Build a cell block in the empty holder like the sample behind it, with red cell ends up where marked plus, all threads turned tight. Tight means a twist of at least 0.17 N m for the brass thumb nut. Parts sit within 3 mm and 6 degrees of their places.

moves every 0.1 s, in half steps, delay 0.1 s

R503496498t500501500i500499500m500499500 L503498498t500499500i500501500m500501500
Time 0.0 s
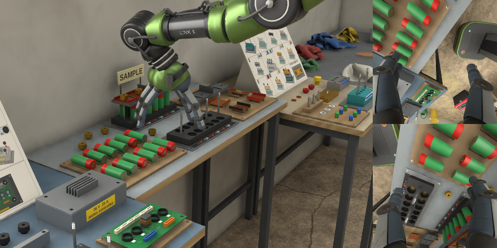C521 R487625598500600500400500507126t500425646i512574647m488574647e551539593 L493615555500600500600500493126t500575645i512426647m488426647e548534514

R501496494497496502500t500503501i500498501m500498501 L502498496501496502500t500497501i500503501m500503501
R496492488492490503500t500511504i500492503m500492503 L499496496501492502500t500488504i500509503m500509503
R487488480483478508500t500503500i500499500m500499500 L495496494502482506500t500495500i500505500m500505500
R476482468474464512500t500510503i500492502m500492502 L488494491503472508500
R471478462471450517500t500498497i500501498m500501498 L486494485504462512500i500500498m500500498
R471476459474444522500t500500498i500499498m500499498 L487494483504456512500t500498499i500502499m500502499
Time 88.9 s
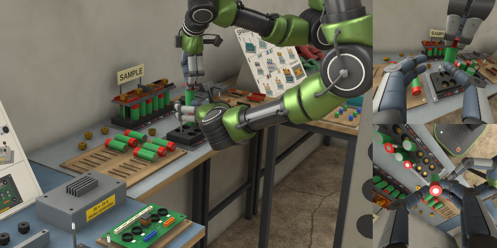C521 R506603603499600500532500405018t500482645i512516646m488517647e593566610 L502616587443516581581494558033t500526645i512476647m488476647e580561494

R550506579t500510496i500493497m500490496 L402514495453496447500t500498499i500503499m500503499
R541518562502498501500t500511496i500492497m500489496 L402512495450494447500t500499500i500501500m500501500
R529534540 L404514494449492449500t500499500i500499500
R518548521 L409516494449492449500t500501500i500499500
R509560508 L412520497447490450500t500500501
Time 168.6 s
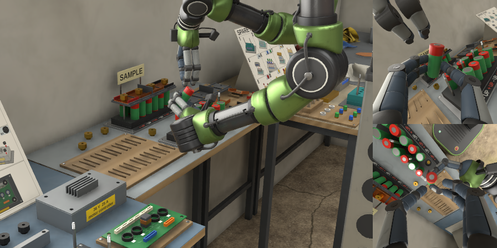C521 R502598596500600500532500405030t500476645i512523647m488523647e586565607 L501615596466486593580547537021t500518645i512481647m488480647e566565504

L517494492516470434500
L514494490514472438500t500488496m500511496
R503508499 L511496490512478448500
R503516499 L508498491509484463500
R503524499 L505498496506490480500
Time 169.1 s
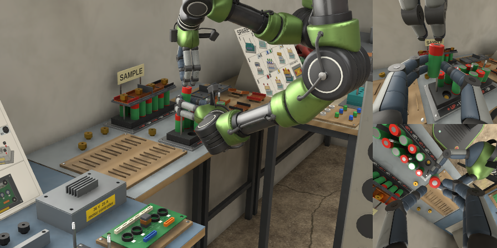C521 R502599596500600500532500405030t500476645i512523647m488523647e586565607 L503615594443498582582506557021t500518645i512481647m488481647e573563495

R502526501
R502524501
R502518501
hold
R503504499
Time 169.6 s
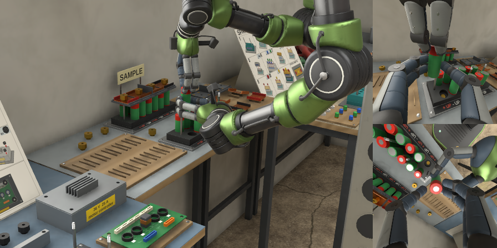C521 R502604596500600500532500405030t500476645i512523647m488523647e587565608 L503615594441500581581500559021t500518645i512481647m488481647e573562493

hold
R503500499
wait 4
L503498502
hold
hold
hold
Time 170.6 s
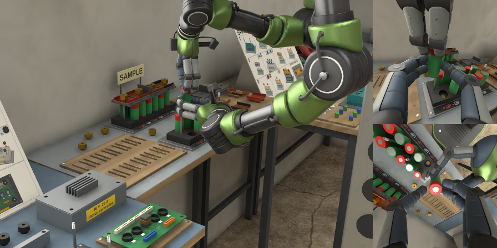C521 R502604596500600500532500405030t500476645i512523647m488523647e587565608 L504615594441500581581500559021t500518645i512481647m488481647e573562493

Rt500504500i500496500m500495500
Rt500505500i500495500m500494500
Rt500505500i500495500
Rt500505500i500495500m500494500
Rt500505500i500495500m500494500
Rt500501500i500499500m500499500
Rt500505498i500496498m500496498
Rt500510496i500493497m500492497
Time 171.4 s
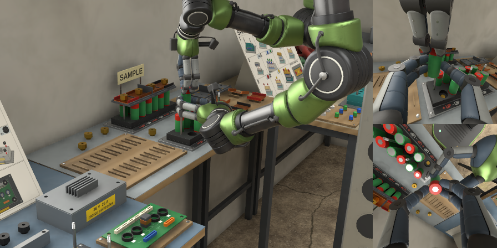C521 R502604596500600500532500405020t500481646i512518647m488517648e587565608 L504615594441500581581500559021t500518645i512481647m488481647e573562493

Rt500514494i500490496m500489495
Rt500513495m500490496
Ri500490497m500489496
hold
Lt500491497i500509497m500508497
Lt500497499i500503499m500503499
Lt500501500i500499500m500499500
Lt500502500i500498500m500498500
Lt500503500i500497500m500497500
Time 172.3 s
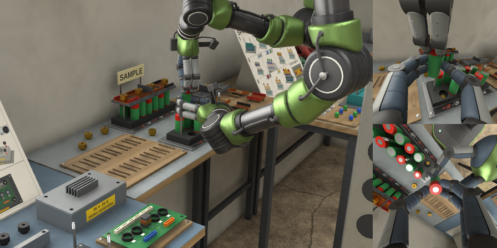C521 R502604596500600500532500405017t500482645i512517646m488516647e587565608 L504615594441500581581500559024t500520646i512480647m488479647e573562493

Lt500504500i500496500m500496500
Lt500505500i500495500m500496500
Li500497500m500498500
hold
hold
L504498498
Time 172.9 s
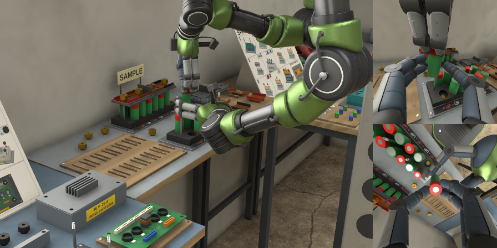C521 R502604596500600500532500405017t500482645i512517647m488516647e587565608 L504615594441500581581500559034t500526646i512475647m488475647e573562493

L508498491
R502498501 L514498478
R506496506 L516496460497502508500
R511494516502498501500 L512494444493506515500
R518492528 L491490433486512526500
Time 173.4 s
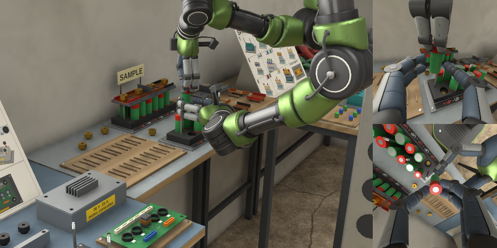C521 R502604597500600500532500405017t500482645i512517647m488516647e587565608 L505614590441500581581502559034t500526646i512475647m488475647e576561492

R525494539503496499500 L465486428479516534500
R526502540 L442484420469520537500
R523516538502496497500 L424482411463520540500
R514532526 L422480396455520540500
R509546513 L428478381449520539500
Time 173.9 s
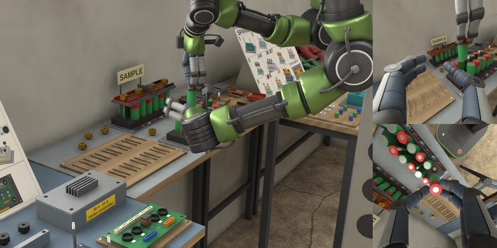C521 R507605604501600502534501406017t500482645i512517647m488516647e593566610 L496611574452502588583533545034t500526646i512475647m488475647e583561505

R503556502 L443478369443518537500
R503562499 L456476363441514536500
R503566499 L467474365440512535500
R504564500 L470474372441510534500
R504554500 L467472377438512534500
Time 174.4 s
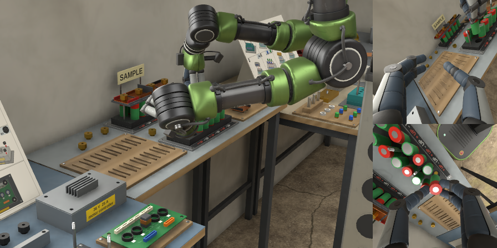C521 R507617605502600502534501406017t500482645i512517647m488516647e595566611 L485607547459526588573566515034t500526646i512475647m488475647e577563517

R503538499 L458472379436512533500
R501522498 L453472380435512535500
L450474381436512533500
L449474382436512533500
L449474387436512530500
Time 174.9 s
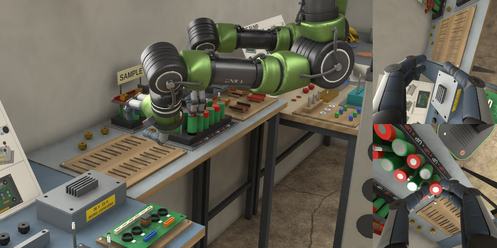C521 R507624605501600502534501406017t500482645i512517647m488516647e595566611 L476603522457552573555580476034t500526646i512475647m488475647e571564518

L447474389436512530500
L447474389435514528500
L448474391436514526500
L451474398440514524500
L461478416449512520500
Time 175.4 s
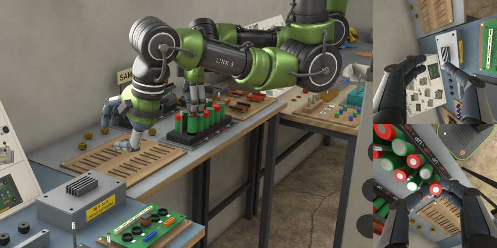C521 R507624605501600502534501406017t500482645i512517647m488516647e595566611 L466599497450571549536569437034t500526646i512475647m488475647e564565516

L471482437463510514500
Ri500489496 L483488463476506508500
L492492483
L498496496
hold
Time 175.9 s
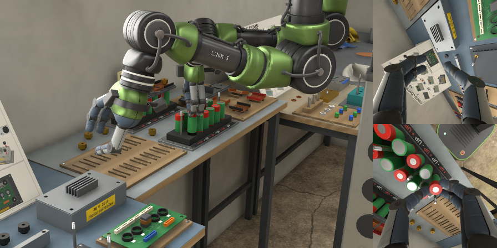C521 R507624605501600502534502406017t500482645i512517646m488516647e595566611 L460596487447577536528556422034t500526646i512475647m488475647e561566515

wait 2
R502500501498500499500
R501502503498500496500
R501506503496500495500
R502510501
R502512501
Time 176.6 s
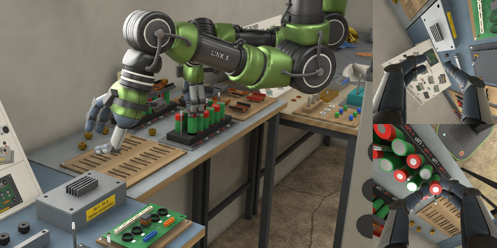C521 R507624605503600501534500406017t500482645i512517646m488516647e595566611 L460596487447577536528556422034t500526646i512475647m488475647e561566514

R503512499
R503512499
R503512499
R502512501
R502512501t500510497i500490497m500490497
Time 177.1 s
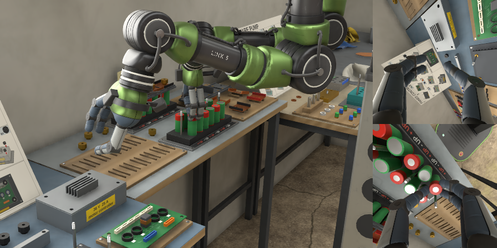C521 R507627605504600500534499406017t500482645i512517646m488516647e594566611 L460596487447577536528556422034t500526646i512475647m488475647e561566514

R502510501t500505499i500496499m500496499
Rt500499500i500501500m500501500
Rt500499500i500502500m500502500
Rt500497500i500503500m500503500
Ri500503500m500503500
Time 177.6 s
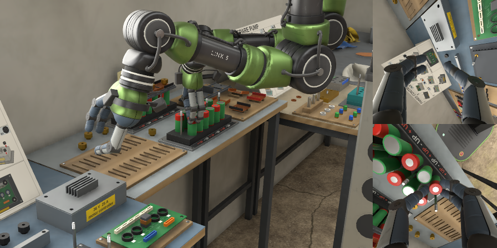C521 R507629605504600500534499406020t500481645i512518647m488518647e594566611 L460596487447577536528556422034t500526646i512475647m488475647e561566514

hold
Rm500502500
Rt500499500
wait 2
R503492499
R503482499t500498500i500502500m500502500
R502460501500498500500
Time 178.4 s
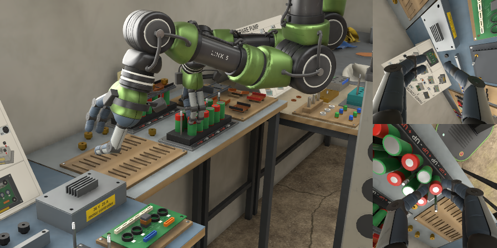C521 R507629605504600500534499406026t500478646i512521647m488521647e594566611 L460596487447577536528556422034t500526646i512475647m488475647e561566514

R500440504500496500500t500496500i500503500m500504500
R499430513500490500500i500503500
R497432524499482502500t500497500i500503500m500503500
R496446536497472501500t500496500i500505500m500505500
R494458543497464501500i500503500m500503500
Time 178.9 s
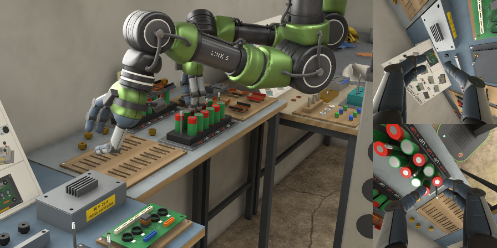C521 R506618607504600500539499408034t500474646i512525647m488525647e595566611 L460596487447577536528556422034t500526646i512475647m488475647e561566514

R491470551497460501500t500494500i500506500m500506500
R490478553499458502500t500497500i500503500m500503500
R491486556499458502500t500494500i500506500m500506500
R492490557498458503500t500497500i500503500m500503500
R491494558500460504500t500493500i500507500m500507500
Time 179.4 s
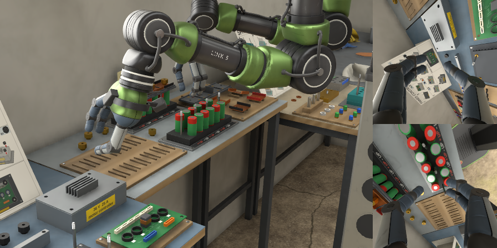C521 R504612617504600499563497422046t500468646i512531647m488531647e599566612 L460596487447577536528556422034t500526646i512475647m488475647e561566514

R490494560501460506500t500497500i500503500m500503500
R490496557501462506500t500495500i500506500m500505500
R491498551501464506500
R495498542502472504500
R498498529502480504500
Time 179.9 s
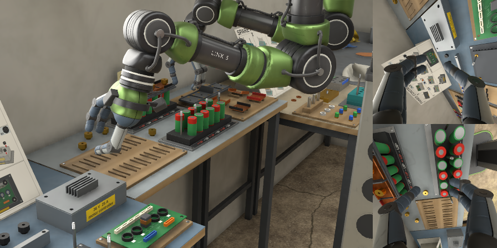C521 R501611629501600499582499443059t500461646i512538647m488537647e601566612 L460596487447577536528556422034t500526646i512475647m488475647e561566514

R499498516
hold
R502500501500498500500
hold
hold
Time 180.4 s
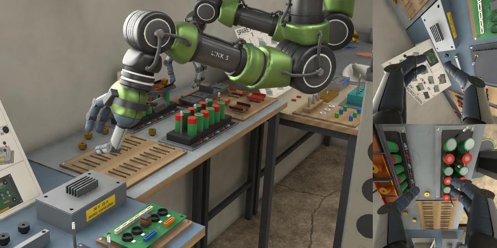C521 R501611633500600500587501451061t500460646i512539647m488538647e601566611 L460596487447577536528556422034t500526646i512475647m488475647e561566514

hold
B500497499
B498487497
B497473494
L507494507499500502500 B495460491
